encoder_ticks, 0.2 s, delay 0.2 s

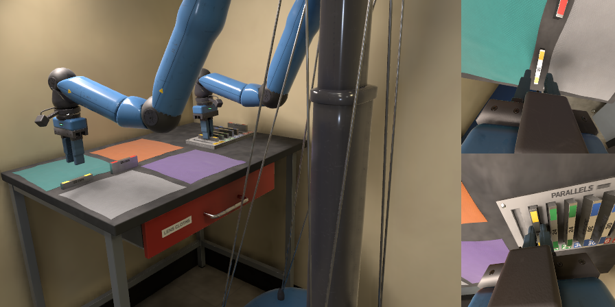R joints -2 17 87 0 -108 1, 523 -204 832, -7 0 -100, 1 -100 0, 11. L joints 16 21 89 0 -110 -103, 538 346 877, 0 0 -100, -100 -5 0, 30. Torso joints 688. Base. Camera -506 885 1210, 62 -73 -29, -77 -64 -3
2030,2242,3032,2047,823,2059,11,2230,2288,3059,2051,797,873,30,688,0,0,2048

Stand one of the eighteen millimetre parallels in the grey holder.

2030,2242,3026,2047,829,2059,26,2230,2288,3059,2051,798,873,30,688,0,0,2048
